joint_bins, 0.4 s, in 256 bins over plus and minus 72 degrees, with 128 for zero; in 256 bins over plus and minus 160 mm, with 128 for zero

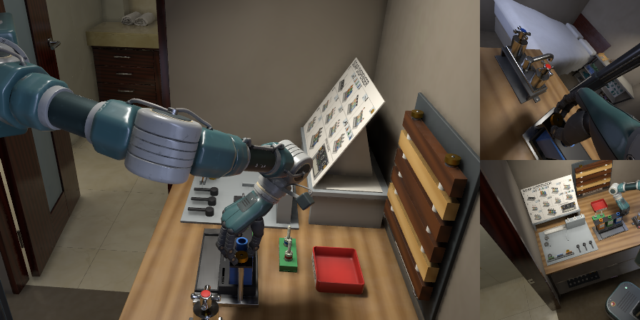R joints 81 53 -107 73 106 -100 -158, 454 -353 142, 0 1 -100, -100 6 0, 22, tips 15 28 125, 24 66 126, 6 65 125, -10 40 66, -22 39 60. Torso joints 858. Base. Camera 125 -987 750, 40 79 -47, 90 -44 2

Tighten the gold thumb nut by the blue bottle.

122 140 137 124 154 146 175 10 129 137 125 128 122 126 128 125 126 128 128 126 129 129 126 128 128 128 128
